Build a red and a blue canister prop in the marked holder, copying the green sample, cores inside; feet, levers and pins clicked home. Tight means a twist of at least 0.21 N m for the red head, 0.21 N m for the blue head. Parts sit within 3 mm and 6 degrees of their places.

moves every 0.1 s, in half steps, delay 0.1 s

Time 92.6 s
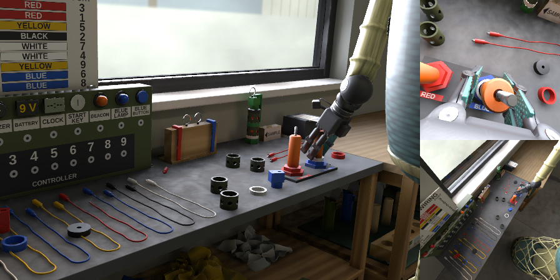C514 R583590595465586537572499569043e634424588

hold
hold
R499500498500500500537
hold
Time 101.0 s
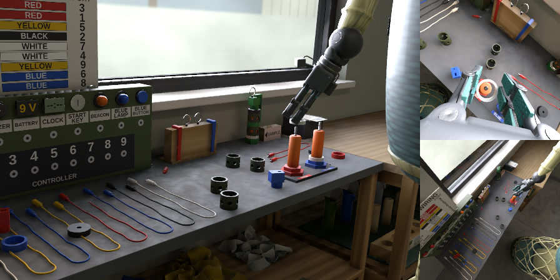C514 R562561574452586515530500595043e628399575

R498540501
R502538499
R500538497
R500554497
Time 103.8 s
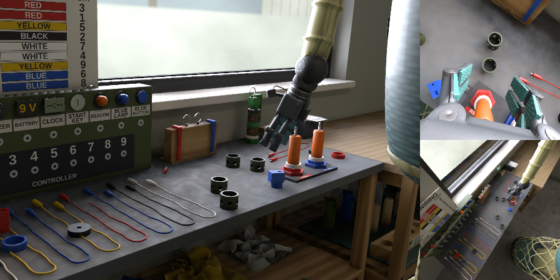C514 R548580579471594516547500588080e587408572

R444512523488520481500
R436518525487522480500
R433520527486524478500
R436518525484524480500
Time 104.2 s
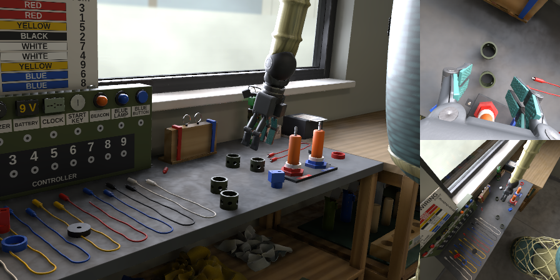C514 R535584584486599510560500580080e561410559

R443516522485520484500
R457512516489516489500
R470508513494510492500
R482504506496506495500
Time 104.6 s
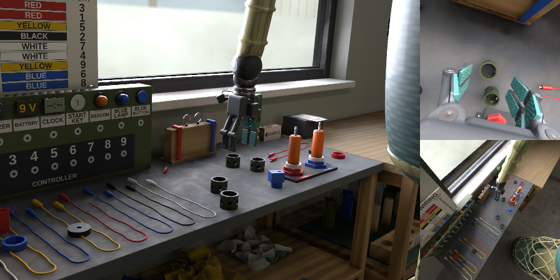C514 R524587589499600501571500570080e547417551

hold
hold
R500500500
hold
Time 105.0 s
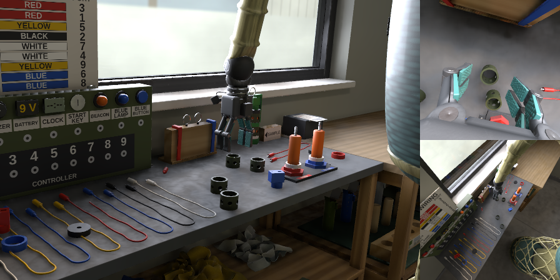C514 R522587589500600500573500569080e545418550

R499508498500500500480
R498518497
R498530497
R498536497
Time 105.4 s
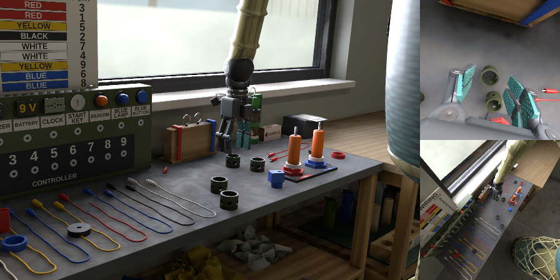C514 R522590589500600500573500569060e544421551

R499534498
R500524500
R500512500
R502506499
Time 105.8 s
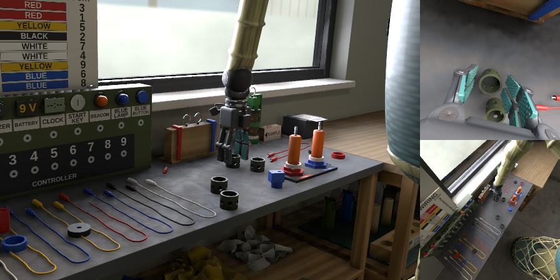C514 R522597589500600500573500569060e544426553

hold
hold
hold
R499498498500500500460
R499498498500500500460
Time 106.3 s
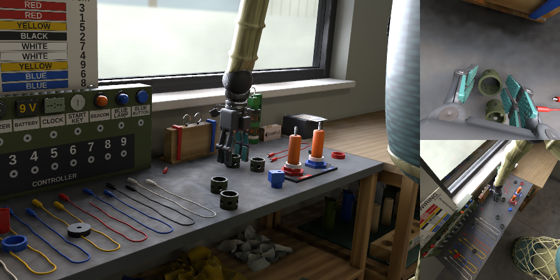C514 R522597589500600500573500569060e544426553

R500498500500500500460
R500500500500500500460
hold
hold
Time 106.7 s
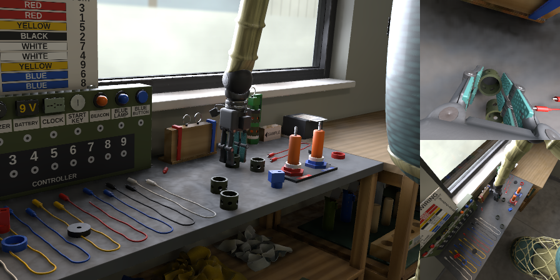C514 R522597589500600500573500569039e544426553

R502490499
R503472498
R512452493
R530436487
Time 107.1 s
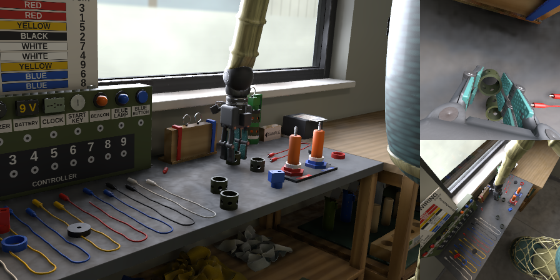C514 R523592588500600500573500569039e545421552

R548428480
R560430476
R566434474
R567434473
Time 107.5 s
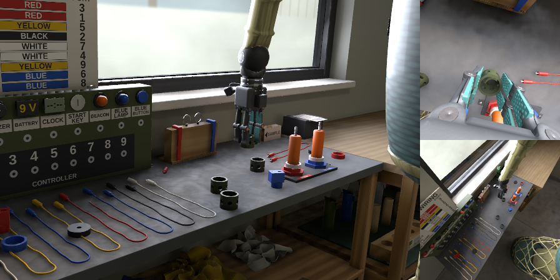C514 R535576584500600500573500569039e555405550

R567432473e545428480
R566432471e546430477
R563440474e545438480
R556450477e541448481
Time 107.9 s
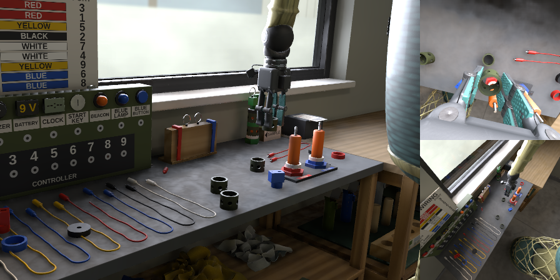C514 R550562578500600500572500569039e566390546

R552464479e537462489
R552484479e533478500
R548498480e528490506
R536502484e519496508
